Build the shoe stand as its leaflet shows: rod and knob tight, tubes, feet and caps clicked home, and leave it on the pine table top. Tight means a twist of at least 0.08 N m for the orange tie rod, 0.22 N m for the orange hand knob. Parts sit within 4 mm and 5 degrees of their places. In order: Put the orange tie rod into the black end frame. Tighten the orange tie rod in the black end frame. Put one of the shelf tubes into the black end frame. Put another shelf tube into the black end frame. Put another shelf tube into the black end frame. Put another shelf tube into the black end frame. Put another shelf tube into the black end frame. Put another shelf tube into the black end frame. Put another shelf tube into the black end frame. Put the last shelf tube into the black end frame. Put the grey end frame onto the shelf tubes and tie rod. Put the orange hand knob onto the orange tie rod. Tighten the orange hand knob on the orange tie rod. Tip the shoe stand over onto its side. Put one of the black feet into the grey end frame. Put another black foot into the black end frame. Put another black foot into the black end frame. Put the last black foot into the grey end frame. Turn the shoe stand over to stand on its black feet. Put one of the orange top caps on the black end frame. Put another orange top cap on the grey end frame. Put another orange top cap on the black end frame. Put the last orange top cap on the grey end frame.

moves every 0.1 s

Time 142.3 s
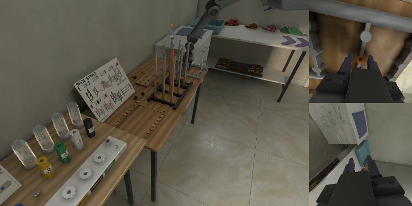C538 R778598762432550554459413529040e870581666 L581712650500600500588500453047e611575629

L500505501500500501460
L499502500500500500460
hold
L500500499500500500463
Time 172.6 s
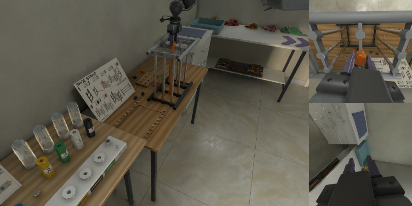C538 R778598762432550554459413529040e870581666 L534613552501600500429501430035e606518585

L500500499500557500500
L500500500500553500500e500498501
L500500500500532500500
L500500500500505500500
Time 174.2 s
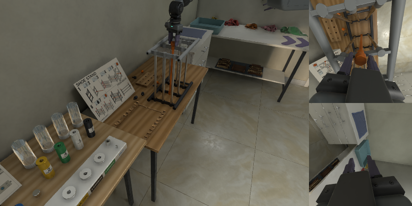C538 R778598762432550554459413529040e870581666 L534613552499600501567501425045e608519579

L500500500500444500500
L500500500500443500500
L500500500500443499500
L499501500500444500500
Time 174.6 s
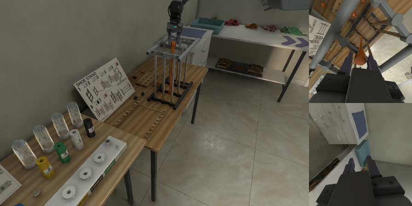C538 R778599762432550554459413529040e870581666 L534613552499600500599501515045e607525580

L500500499500444500500
L501500499501443500500
L500500500500443500500
L500500500500443500500
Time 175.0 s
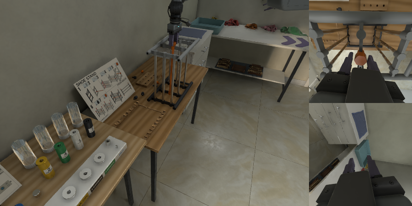C538 R778598762432550554459413529040e870581666 L534613552499600500561501579045e605531583

L500500500500443500500e498504504
L500500499500443500500e501499501
L500500499500443500500
L500500500501443500500e501500501
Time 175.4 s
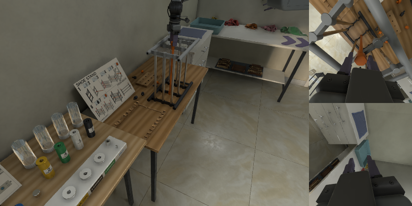C538 R778599761432550554459413529040e870581666 L534613551500600499468501595045e605533585

L500500501501443500500
L501500499500447500484
L500500501500466500500
L500500500500486500500
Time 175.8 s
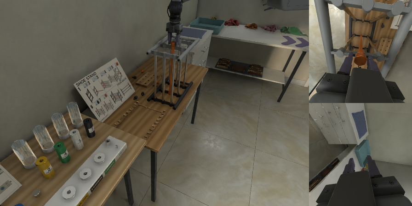C538 R778598762432550554459413529040e870581666 L534613552500600499413501549045e604534586

hold
hold
L500500500500500500500
hold
L500500500500500500492
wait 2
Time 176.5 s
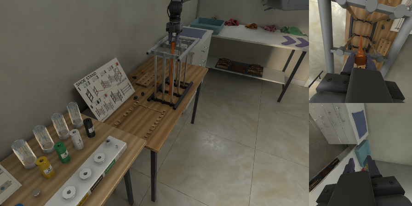C538 R778598762432550554459413529040e870581666 L534613552500600499412501547035e604534586

L500500500500524500500
L500500500500549500500
L500500500500557500500
L500500500500558500500
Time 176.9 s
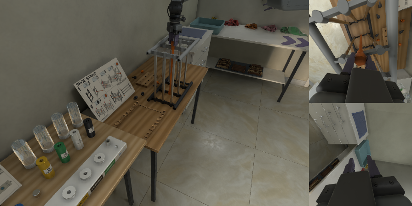C538 R778598762432550554459413529040e870581666 L534613552500600499452501588035e605531584

L500500500500558500500
L500500501500557500500
L500500501500557500500
L500500500500558500500
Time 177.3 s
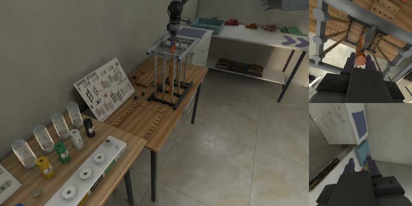C538 R778599762432550554459413529040e870581666 L534613552499600500527501596035e607524580

L500500500500558500500
L501500500500557500500
L501500500500557500500
L501500500500557500500
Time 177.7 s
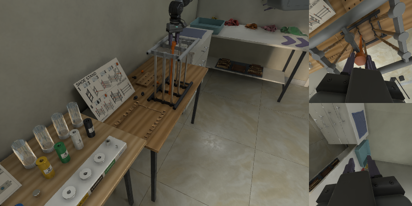C538 R778599762432550554459413529040e870581666 L534613552499600501596501529035e608518580

L501500500500557500500
L501500500500557500500
L500500500500558500500
L500500500500557500500
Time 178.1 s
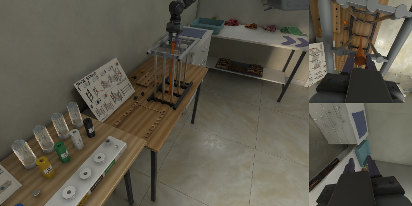C538 R778598762432550554459413529040e870581666 L534613552500600501589501454035e608515582

L500500500500557500500
L500500499500558500500
L500500499500558500500
L500500500500557500500
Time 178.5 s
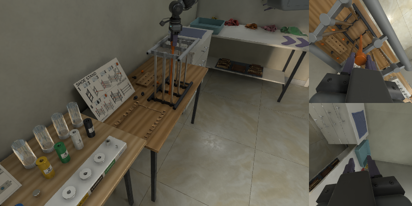C538 R778598762432550554459413529040e870581666 L534613552501600501509501400035e606516584

L500500500500557500500
L500500500500557500500e499502501
L500500499500557500500
L500500500500557500510e499501502
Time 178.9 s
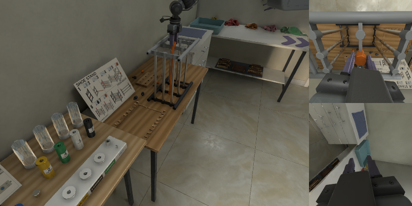C538 R778598762432550554459413529040e870581666 L534613552501600500429501429035e606518585

L500500500500558500500e500499501
L500500500500554500500e500499500
L500500500500532500500
L500500500500504500500
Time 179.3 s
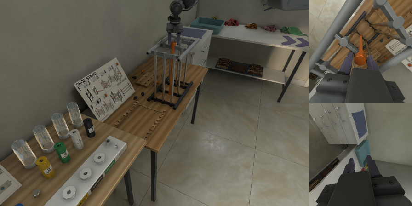C538 R778598762432550554459413529040e870581666 L534613552501600499400500493045e606518586

L500500500500475500500
L500500500500453500500
L500500500500444500500
L500500501500443500500
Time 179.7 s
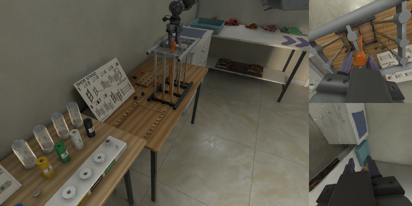C538 R778598762432550554459413529040e869581666 L534613551501600500421501439045e606516584

L501500501500443500500
L501500500500443500500
L500500500500444500500
L499500501499444500500
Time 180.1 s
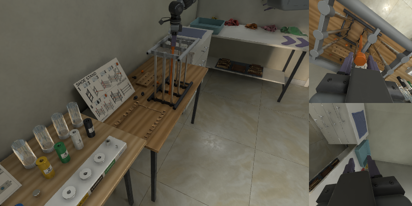C538 R778599762432550554459413529040e870581666 L534613552501600501497501400045e608516582

L499500501499443500500
L500500500500443500500
L500500499500443500500
L499500500500443500500
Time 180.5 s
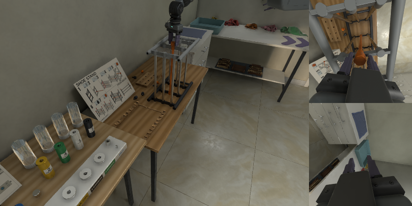C538 R778599762432550554459413529040e870581666 L534613552500600501575501434045e608519580

L499500501500444500500
L500500500500444499500
L500500500500443499500
L499500500499443500500e495520508
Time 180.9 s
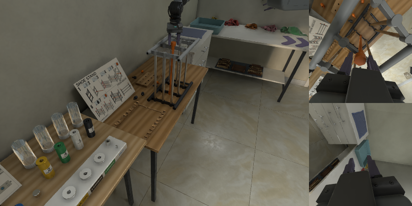C538 R778598762432550554459413529040e870581666 L534613552499600501599500515045e607525580

L499500499499443500500
L500500500500443500500
L500500500500444500500
L500500499500444500500e498505504
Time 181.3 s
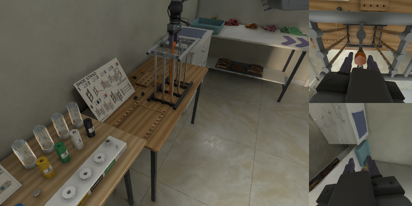C538 R778598762432550554459413529040e870581666 L534613552499600500560501580045e605532584

L500500500500443500500e500500501
L500500499500443500500e500500501
L500500499500443500500e500501502
L501500499500443500500e501500501
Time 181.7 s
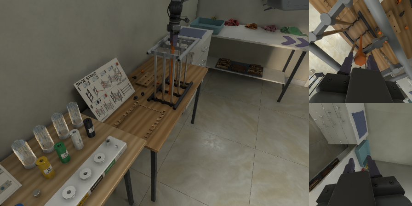C538 R778598762432550554459413529040e870581666 L534613552500600499467501594045e605532585

L501501499500443500500
L500500500501447500484
L500500501500465500500
L500500500500486500500
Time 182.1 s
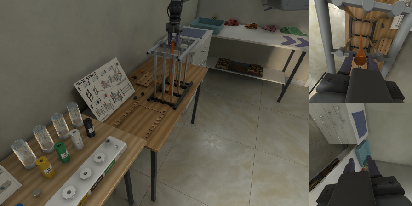C538 R778598762432550554459413529040e870581666 L534613552501600499413501548045e604534586

hold
hold
L500500500500500500500
hold
L500500500500500500492
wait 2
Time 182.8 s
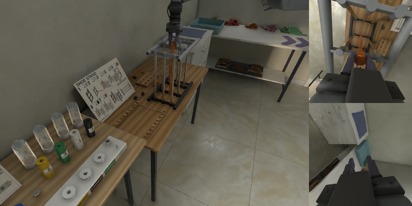C538 R778598762432550554459413529040e870581666 L534613552500600500411501546035e604534586

L500500500500525500500
L500500500500549500500
L500500499500557500500
L500500500500558500500
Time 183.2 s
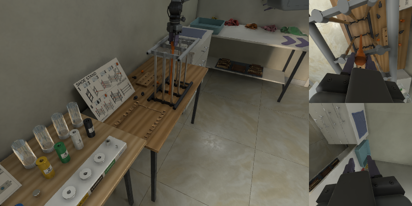C538 R778598762432550554459413529040e870581666 L534613552500600499442500582035e605531584

L500500500500558500500
L500500500500557500500
L500500500499557500500
L500500500499558500500
